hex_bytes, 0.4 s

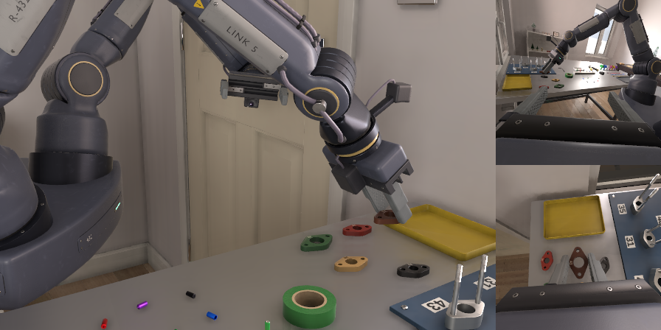R 203 271 678, 50 82 28, 50 -1 -86, 34. L 15 171 1036, 2 7 -100, -99 -11 -3, 110. Camera 344, 0 29 96, 100 0 0

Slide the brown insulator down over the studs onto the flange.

81CB1558682C8097E0C8C800800800800800800000
